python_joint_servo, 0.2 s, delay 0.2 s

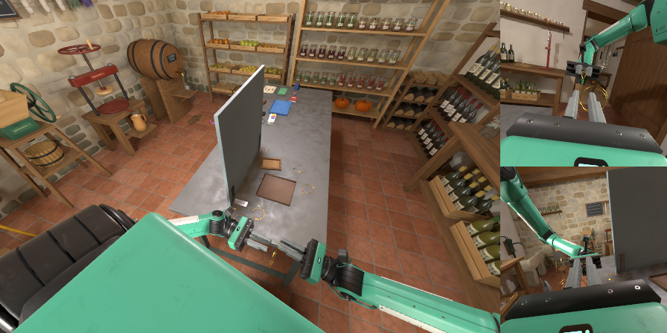R joints 60 34 -115 108 -140 -35 7, 362 67 1046, -8 99 12, 100 8 0, 11. L joints -8 46 -34 107 145 -52 64, 352 120 1000, 9 -99 12, -100 -8 1, 19. Torso joints 825. Base. Camera 123 43 1618, 60 37 -71, 52 -85 0
right.servo_j([1.042, 0.600, -2.001, 1.880, -2.442, -0.603, 0.128])
right.gripper.move(0.011)
left.servo_j([-0.137, 0.802, -0.593, 1.871, 2.527, -0.916, 1.111])
left.gripper.move(0.019)
torso.move(0.825)
base.move(0.000, 0.000, 0.000)

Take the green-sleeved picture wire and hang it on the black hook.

right.servo_j([1.041, 0.599, -2.000, 1.880, -2.442, -0.602, 0.127])
right.gripper.move(0.007)
left.servo_j([-0.125, 0.799, -0.600, 1.884, 2.519, -0.898, 1.127])
